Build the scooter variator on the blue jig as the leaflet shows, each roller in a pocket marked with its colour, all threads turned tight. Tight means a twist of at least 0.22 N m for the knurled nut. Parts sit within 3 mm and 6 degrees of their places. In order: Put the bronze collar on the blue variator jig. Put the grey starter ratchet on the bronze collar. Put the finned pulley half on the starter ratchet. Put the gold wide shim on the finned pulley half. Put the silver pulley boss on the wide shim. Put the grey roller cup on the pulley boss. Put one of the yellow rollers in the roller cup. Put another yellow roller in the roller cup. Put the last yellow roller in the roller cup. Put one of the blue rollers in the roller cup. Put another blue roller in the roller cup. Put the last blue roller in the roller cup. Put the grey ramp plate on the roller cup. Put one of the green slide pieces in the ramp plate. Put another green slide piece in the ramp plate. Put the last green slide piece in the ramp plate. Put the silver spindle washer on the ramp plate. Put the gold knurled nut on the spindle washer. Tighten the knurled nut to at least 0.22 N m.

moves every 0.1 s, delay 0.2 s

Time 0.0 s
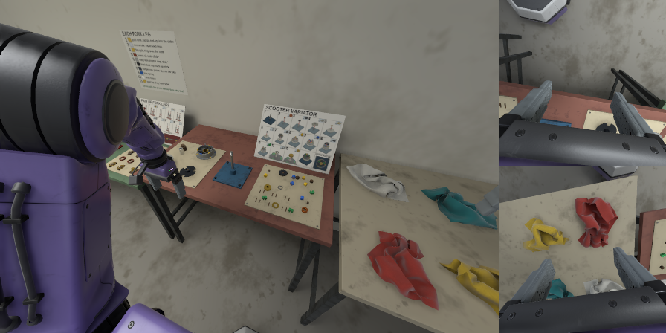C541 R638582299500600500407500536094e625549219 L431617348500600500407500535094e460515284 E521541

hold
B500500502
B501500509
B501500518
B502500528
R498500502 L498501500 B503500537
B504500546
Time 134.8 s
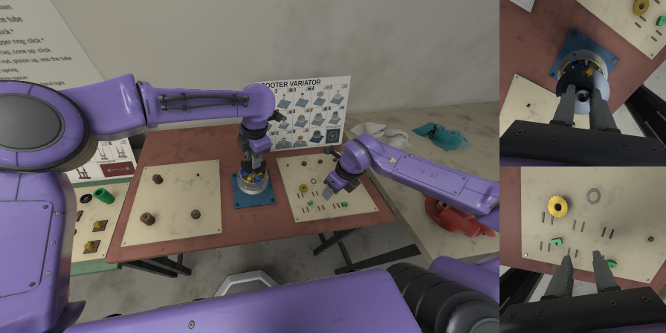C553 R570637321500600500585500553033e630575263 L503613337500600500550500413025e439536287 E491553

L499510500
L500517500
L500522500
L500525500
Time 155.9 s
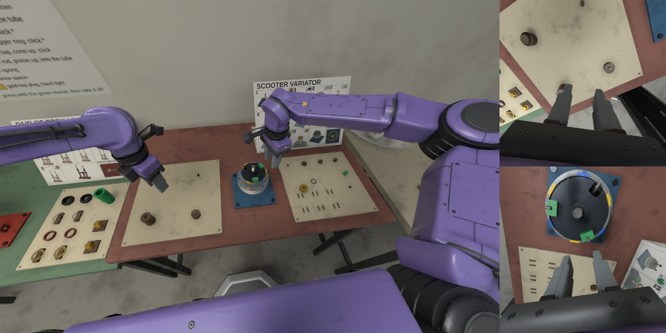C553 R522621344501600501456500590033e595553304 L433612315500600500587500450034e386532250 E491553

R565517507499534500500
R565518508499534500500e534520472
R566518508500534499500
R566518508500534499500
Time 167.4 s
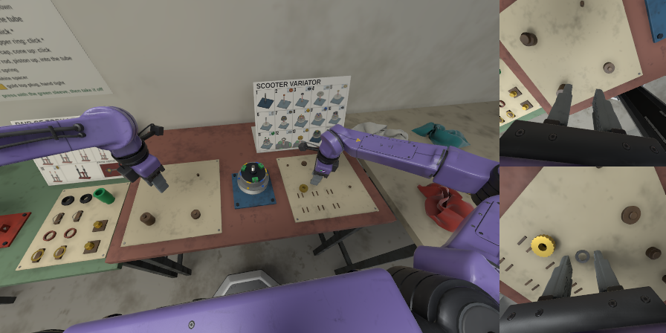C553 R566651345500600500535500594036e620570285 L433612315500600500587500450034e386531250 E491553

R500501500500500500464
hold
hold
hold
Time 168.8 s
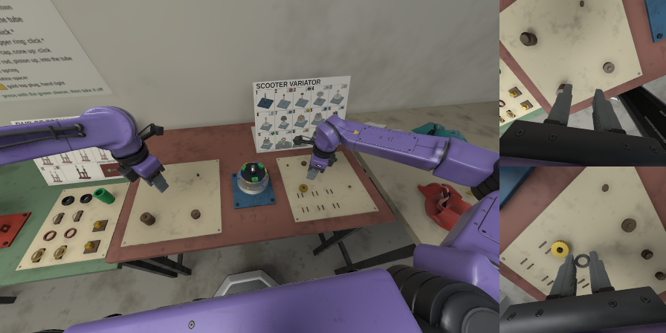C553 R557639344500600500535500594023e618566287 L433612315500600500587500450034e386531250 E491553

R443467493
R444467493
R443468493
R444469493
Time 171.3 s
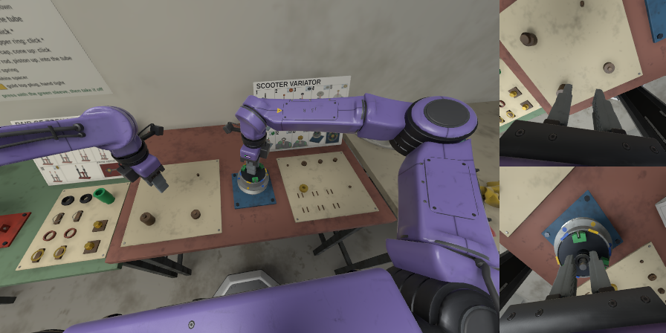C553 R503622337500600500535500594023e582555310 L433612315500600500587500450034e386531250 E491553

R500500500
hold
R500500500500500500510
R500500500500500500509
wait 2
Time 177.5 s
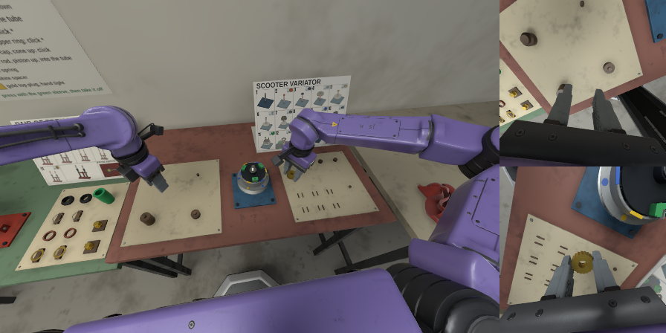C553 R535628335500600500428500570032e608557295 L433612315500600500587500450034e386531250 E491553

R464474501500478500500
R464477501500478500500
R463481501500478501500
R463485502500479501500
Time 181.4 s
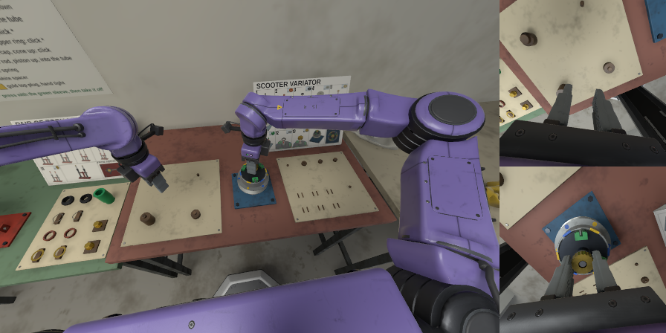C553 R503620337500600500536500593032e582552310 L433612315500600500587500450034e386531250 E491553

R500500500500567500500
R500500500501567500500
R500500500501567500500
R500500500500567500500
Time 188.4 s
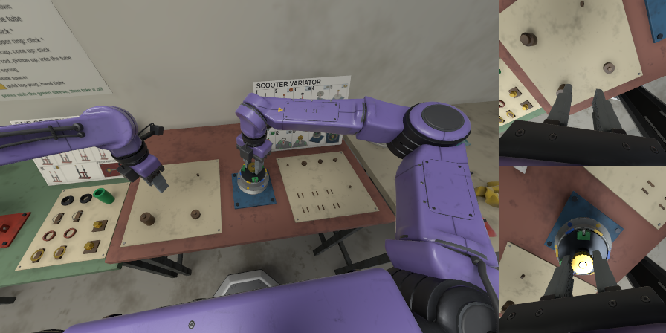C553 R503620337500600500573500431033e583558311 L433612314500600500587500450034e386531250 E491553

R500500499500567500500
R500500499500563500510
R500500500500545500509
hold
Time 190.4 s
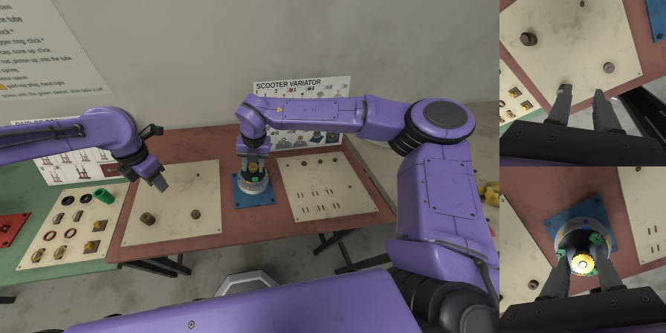C553 R503620337500600500600500501042e582555311 L433612315500600500587500450034e386531250 E491553

R500500500500435500500
R500500500500435500500
R500499500499436500500
R500499500499436500500
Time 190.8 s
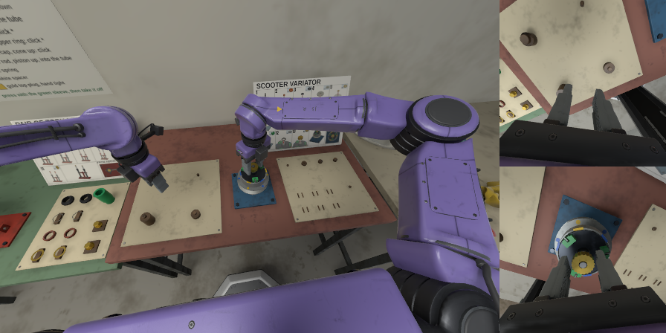C553 R503620337500600500570500571042e582554310 L433612315500600500587500450034e386531250 E491553

R500500500500436500500
R500500500500435500500
R500500500500435500500
R500500500500435500500
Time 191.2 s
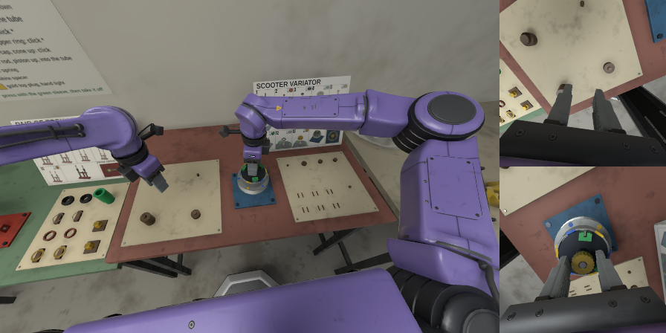C553 R503620337500600500500500600042e581552310 L433612315500600500587500450034e386531250 E491553

R501500500500436500500
R501499500500439500500
R500499500500457500500
R500500500
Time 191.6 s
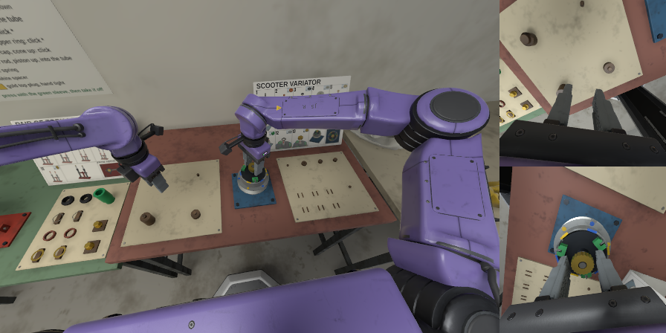C553 R503620337500600501429500570042e581550309 L433612315500600500587500450034e386531250 E491553

hold
R500500500500499500460
R500500500500500500460
R500500500500500500460
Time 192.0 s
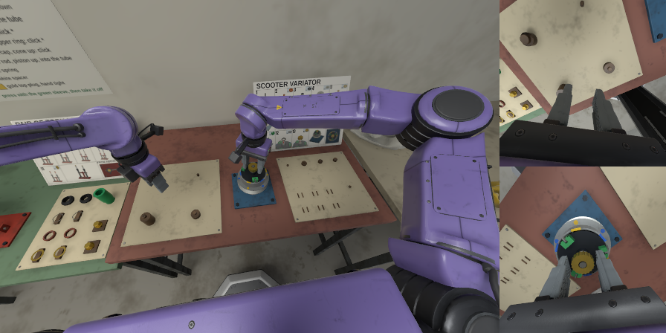C553 R503620337500600501408500539042e581549309 L433612315500600500587500450034e386531250 E491553

hold
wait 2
R500500500500522500500
R500500500500544500500
R500500500500561500500
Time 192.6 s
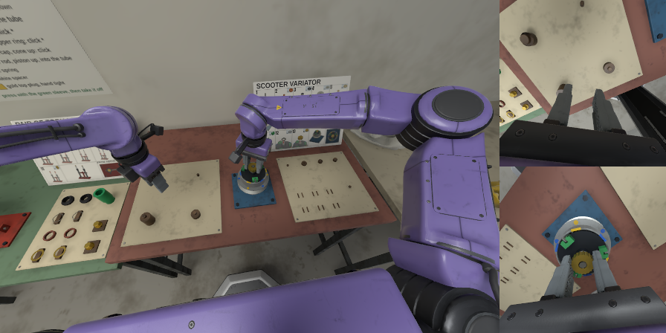C553 R503620337500600501408500539032e581549309 L433612315500600500587500450034e386531250 E491553

R500500500500564500500
R500500500500564500500e501507502
R500500500500565500500
R500500500500565500500
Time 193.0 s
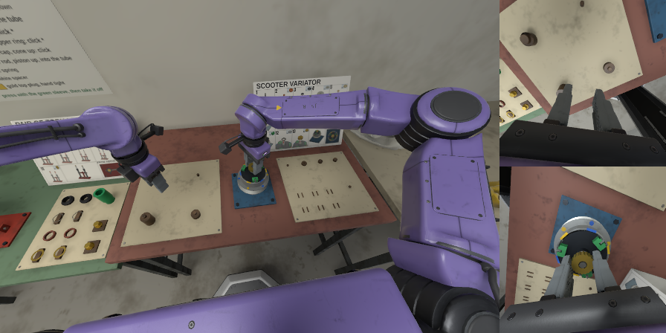C553 R503620337500600501446500584032e581550309 L433612315500600500587500450034e386531250 E491553

R500500500500565500500
R500500500500564500500
R500500500500564500500
R500500500500565500500
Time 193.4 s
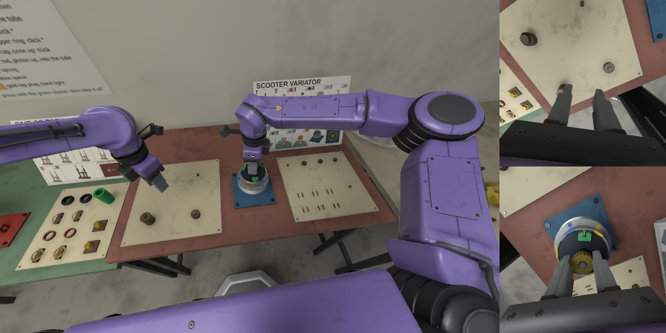C553 R503620337501600500521500598032e581552310 L433612315500600500587500450034e386531250 E491553

R500500500500565500500
R500500500500565500500
R500500500500565500500
R500500500500565500500
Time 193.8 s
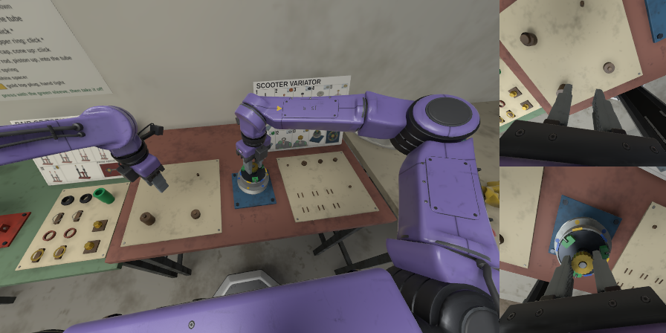C553 R503620337500600500584500554032e582554310 L433612315500600500587500450034e386531250 E491553

R500500500500565500500e503510502
R500500500500564500500
R500500500500564500500
R500500499500564499500
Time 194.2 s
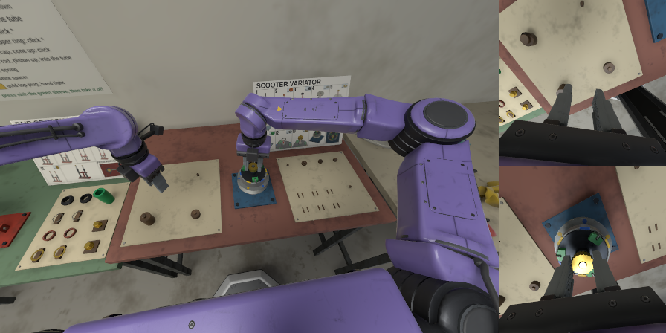C553 R503620337500600500598500478032e582556311 L433612315500600500587500450034e386531250 E491553

R500500499500565499500
R500500499500565499500
R500500500500565500500
R500500500500565500500
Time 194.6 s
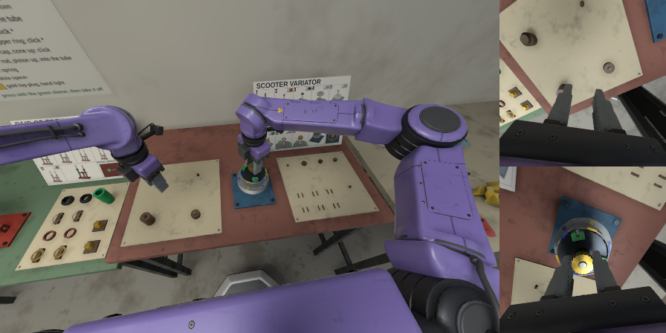C553 R503620337500600500554500416032e583559311 L433612315500600500587500450034e386531250 E491553

R500500500500561500510
R500500500500543500500
R500500500500518500500
R500500499500484500500
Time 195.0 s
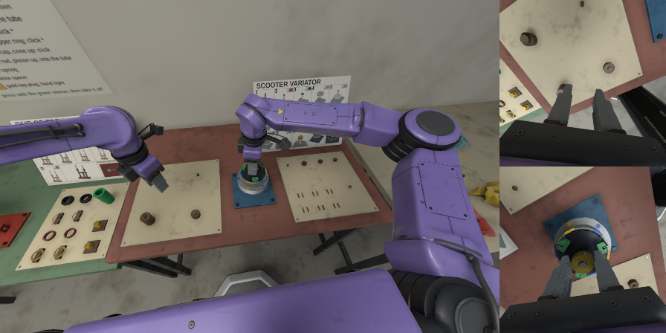C553 R503620337500600500479500402042e583562312 L433612315500600500587500450034e386531250 E491553

R500500499500458500500
R500500499500441500500
R500500500500436500500
R500500500500435500500
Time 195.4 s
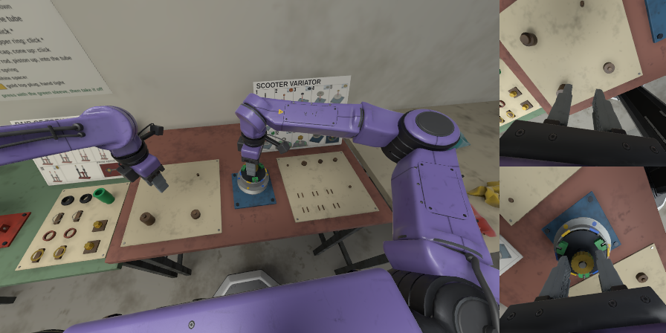C553 R503620337500600500482500402042e583562312 L433612315500600500587500450034e386531250 E491553

R500500500500435500500
R500500500500436500500
R500499500500436500500
R501500500500436500500
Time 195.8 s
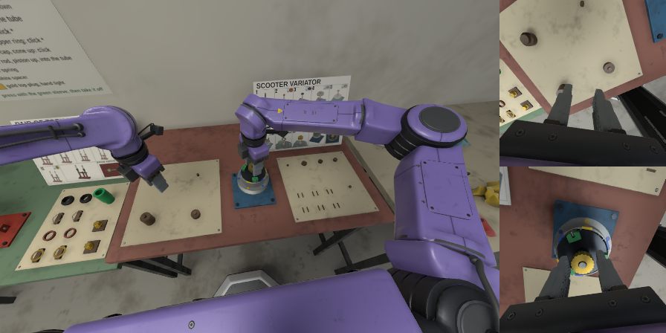C553 R503621337500600500556500417042e583559311 L433612315500600500587500450034e386531250 E491553

R501499500500435500500
R500500500499435500500
R500500500499435500500
R500500500500436500500
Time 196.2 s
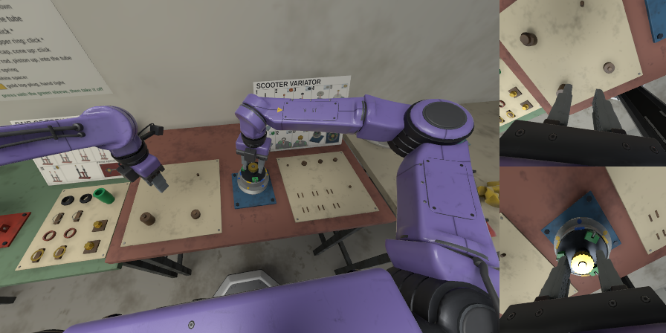C553 R503620337500600500598500481042e582556311 L433612315500600500587500450034e386531250 E491553

R500500500500436500500
R500499500500436500500
R500499500500435500500
R500500500500435500500e501500500
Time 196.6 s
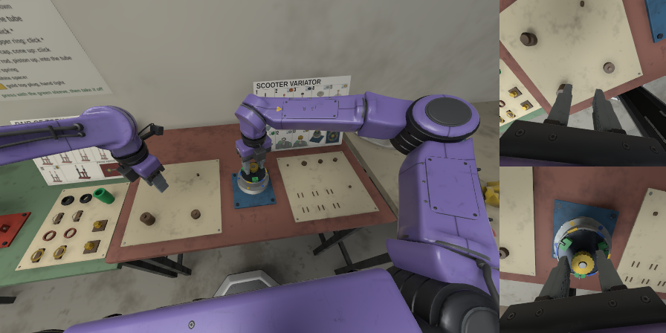C553 R503621337501600500583499556042e581553310 L433612315500600500587500450034e386531250 E491553

R500500500499435500500
R500500500499436500500
R500500500499436500500
R500500500500435501500
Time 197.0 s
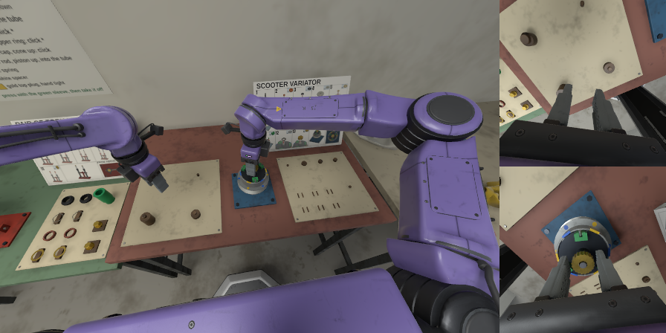C553 R503621337501600500519499598042e581553310 L433612315500600500587500450034e386531250 E491553

R500499500500435500500
R500500500500435500500
R500500500500439500500
R500500500499457500500
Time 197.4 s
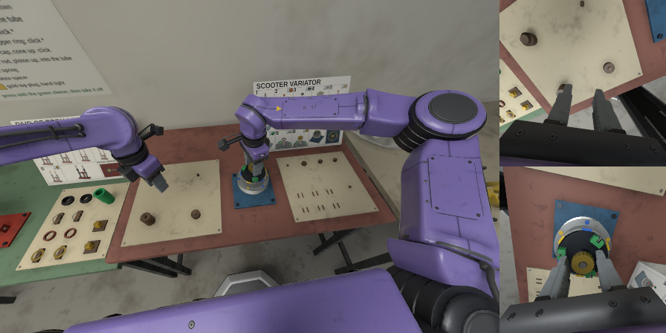C553 R503621337500600500444500583042e581551309 L433612315500600500587500450034e386532250 E491553

hold
hold
R500500500500500500460
R500500500500500500460
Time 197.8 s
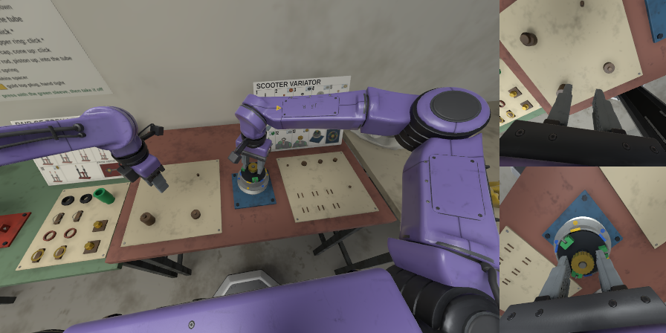C553 R503621337500600500408500539042e581550309 L433612315500600500587500450034e386532250 E491553

R500500500500500500467
hold
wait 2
R500500500500522500500
R500500500500544500500
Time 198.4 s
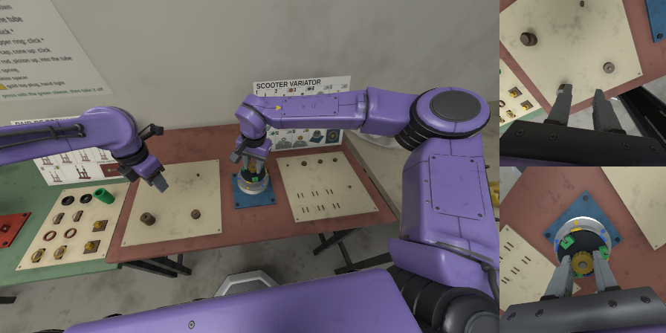C553 R503621337500600500408500539033e581550309 L433612315500600500587500450034e386531250 E491553

R500500500500561500500
R500500500501564500500
R500500500501564500500
R500500500500564500500
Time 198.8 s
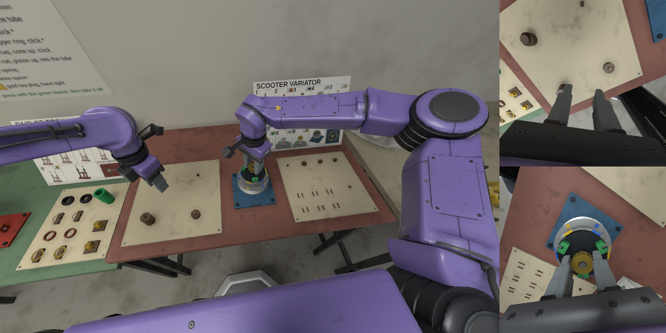C553 R503621337500600500431500572033e581551309 L433612315500600500587500450034e386532250 E491553

R500500500500565500500
R500500500500565500500
R500500500500565500500
R500500500500564500500
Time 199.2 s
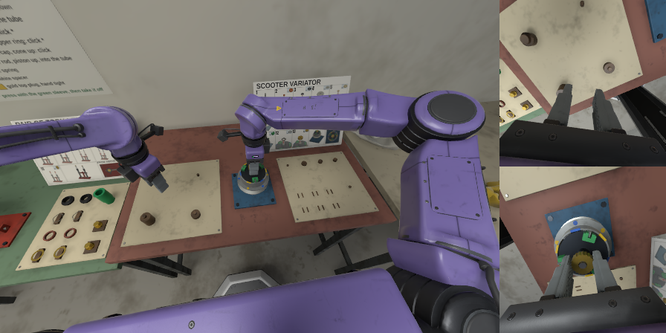C553 R503621337500600500502500600033e581552310 L433612315500600500587500450034e386531250 E491553

R500500500500565500500
R500500500500565500500e502508502
R500500500500565499500
R500500499500564499500
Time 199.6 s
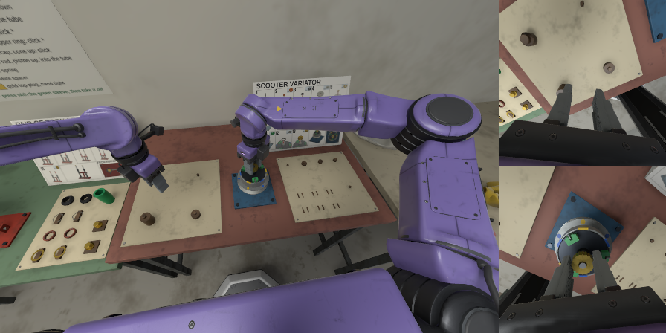C553 R503621337500600500572500569033e582553310 L433612315500600500587500450034e386531250 E491553

R500500499500564499500
R500500499500565499500
R500500499500565499500
R500500499500565499500
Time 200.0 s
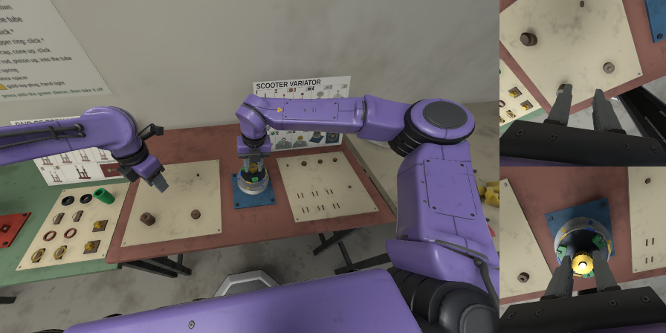C553 R503621337500600500600500498033e582556311 L433612315500600500587500450034e386532250 E491553

R500500499500564499500
R500500499500565500500
R500500499500565500500
R500500499500565500500e501511502
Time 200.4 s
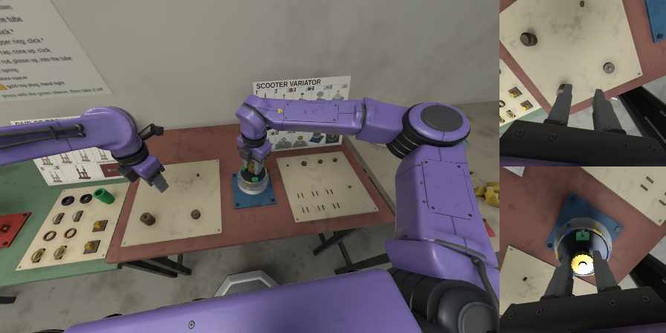C553 R503621337500600500569500428033e583558311 L433612314500600500587500450034e386532250 E491553

R500500499500564500500
R500500500500561500510
R500500500500543500509
R500500500500522500500
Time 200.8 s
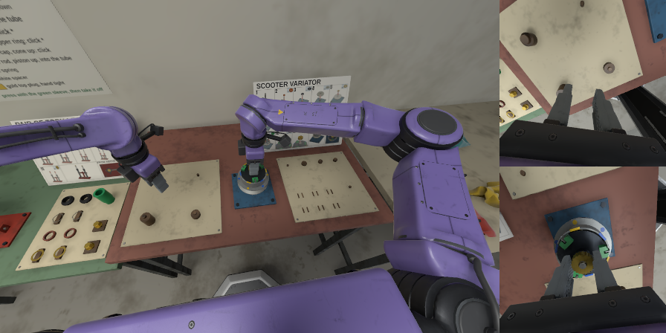C553 R503621337500600500498500400033e583561312 L433612314500600500587500450034e386531250 E491553

hold
R500500500500497500500
R500500500500478500500
R500500499500457500500
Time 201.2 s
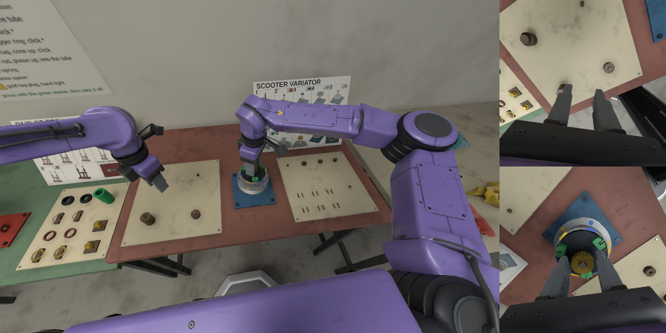C553 R503621337500600500461500408042e583563312 L433612315500600500587500450034e386531250 E491553

R500500499500441500500
R500500499500436500500
R500500500500435500500
R500500500500434500500
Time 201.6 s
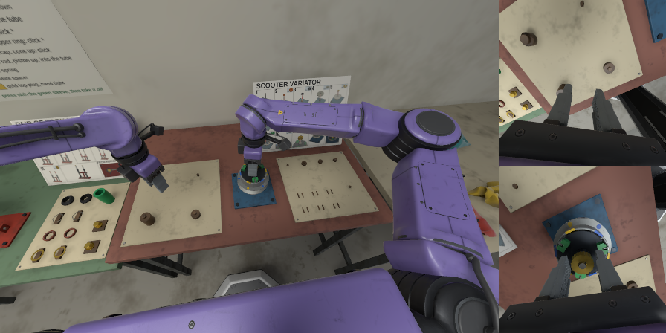C553 R503621337500600500501500400042e583561312 L433612315500600500587500450034e386531250 E491553

R500500500500434500500
R500499500500435500500
R500499500500435500500
R500499500500435500500
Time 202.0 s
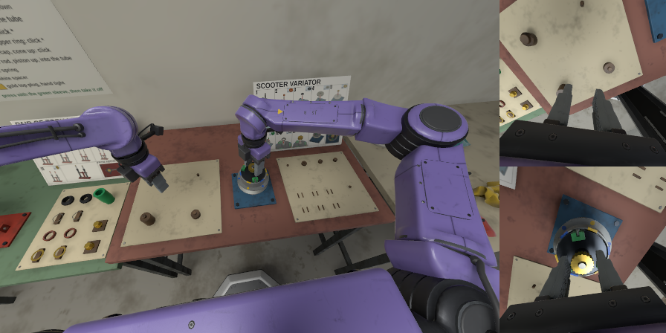C553 R503621337500600500572500431042e583558311 L433612315500600500587500450034e386531250 E491553

R500500500500435500500
R501500500500435500500
R500500500500435500500
R500500500499435500500
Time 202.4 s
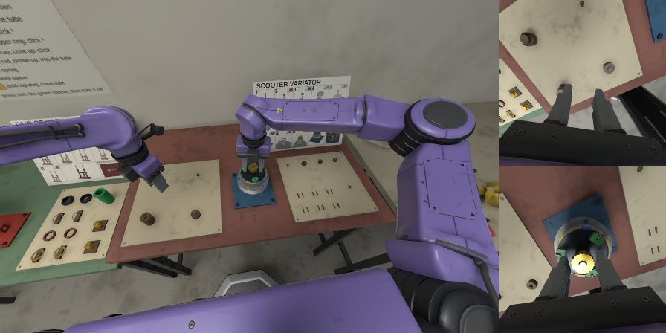C553 R503621336500600500600500502042e582555311 L433612315500600500587500450034e386531250 E491553

R500500500500435500500
R500499500500435500500
R500500500500435500500
R500500500500435500500
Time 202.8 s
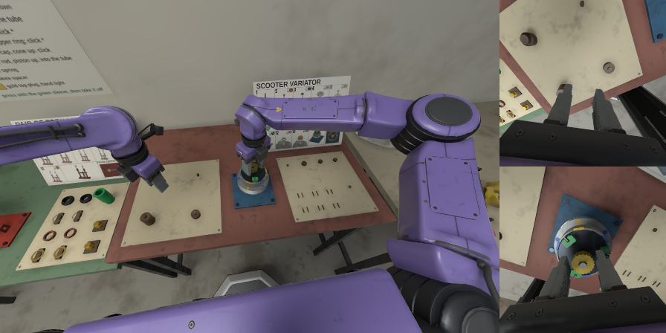C553 R503621337500600500569500573042e581553310 L433612315500600500587500450034e386531250 E491553

R500500500500435500500
R500500500500435500500
R501500500500435500500
R500500500499435500500e500499500
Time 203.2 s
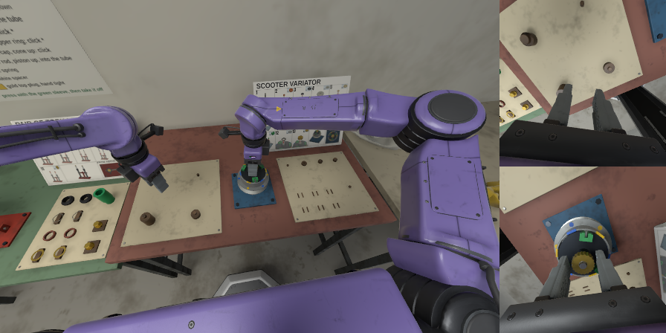C553 R503621337500600500497500600042e581551310 L433612315500600500587500450034e386531250 E491553

R500499500499435500500
R500500500500439500500
R500500500500457500500
R500500500500478500500
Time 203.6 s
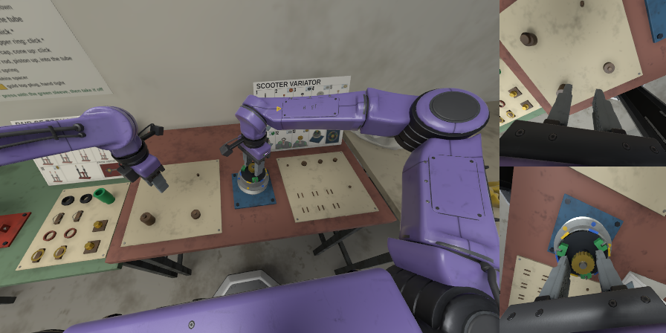C553 R503621337500600500427500568042e581551309 L433612315500600500587500450034e386532250 E491553

hold
R500500500500499500460
R500500500500500500460
R500500500500500500467
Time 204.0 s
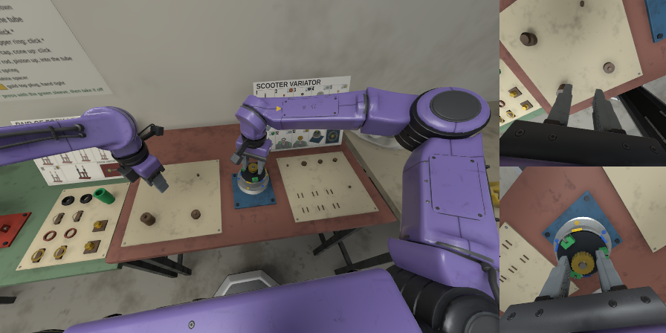C553 R503621337500600500406500535042e581550309 L433612315500600500587500450034e386532250 E491553

hold
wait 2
R500500500500522500500
R500500500500544500500
R500500500500561500500
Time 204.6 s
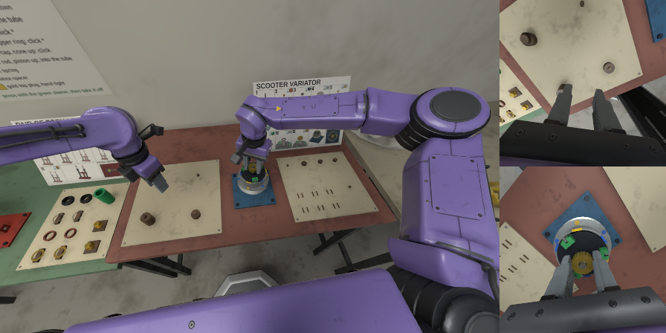C553 R503621337500600500407500536033e581550309 L433612315500600500587500450034e386532250 E491553

R500500500500564500500
R500500500500565500500
R501500500500565500500
R501500500500565500500
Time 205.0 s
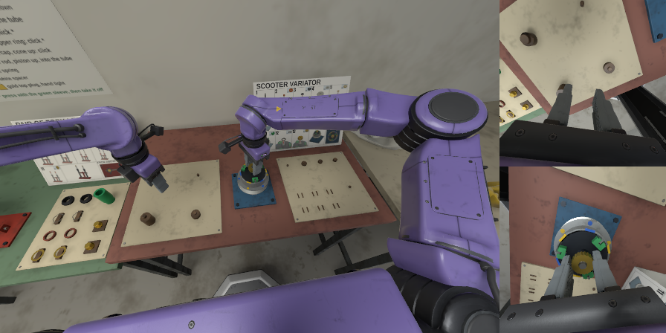C553 R503621337500600500451500587033e581551309 L433612315500600500587500450034e386532250 E491553

R501500500500564500500
R501500500500564499500e501507502
R501500500500565499500
R500500500500565500500
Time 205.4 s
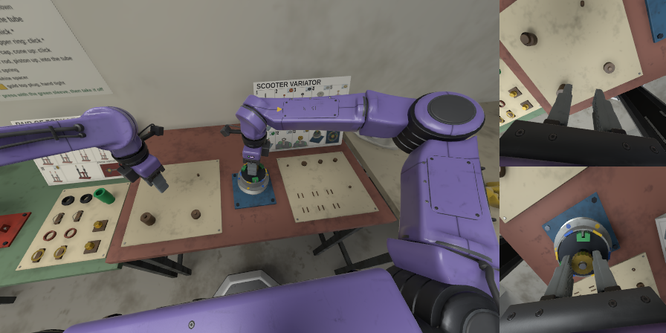C553 R503621337500600500527500596033e582552310 L433612315500600500587500450034e386532250 E491553

R500500500500565500500
R500500500500564500500
R500500500500565500500
R500500500500565500500
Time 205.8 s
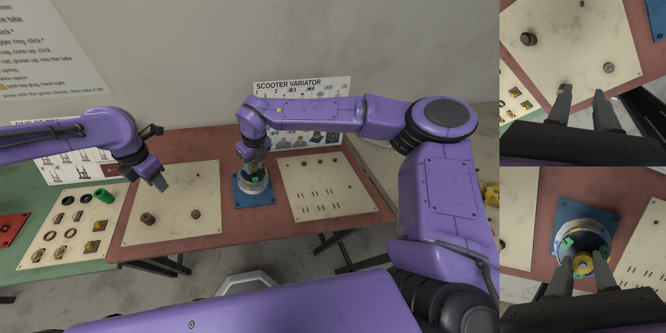C553 R503621337500600500587500549032e582555310 L433612315500600500587500450034e386532250 E491553

R501500500500565500500
R501500500500564500500
R501500500500565500500
R500500500500565500500
